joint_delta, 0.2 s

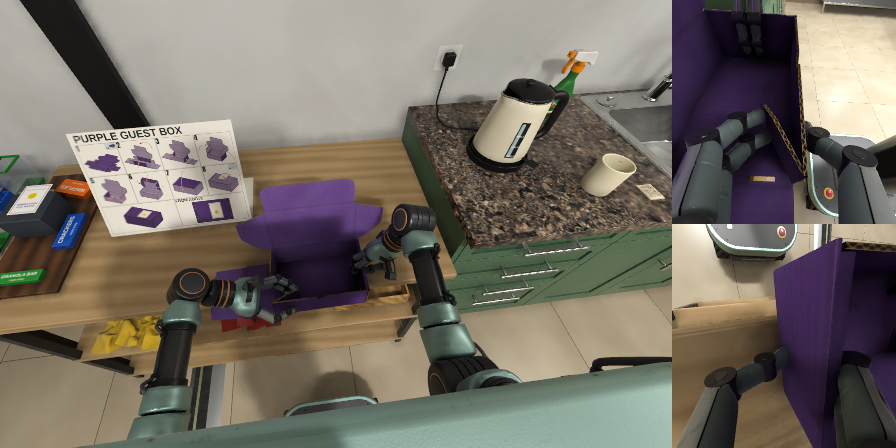R joints 9 -4 91 19 -99 -86, 466 -126 825, 0 38 -92, 0 92 38, 1, tips 0 -1 137, 12 17 147, -12 17 147. L joints -4 4 94 59 -89 1, 398 70 845, 2 -82 -57, -100 -2 0, 28, tips 0 22 146, 12 -27 147, -12 -19 147. Torso joints 780. Base. Head -7 54. Camera 125 -8 1532, 58 -7 -81, -12 -99 0

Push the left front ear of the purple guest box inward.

R500500499500500500499t500511495i500480491m500481492 L491499508499501499495t500496498i500506498m500502499 B500500500
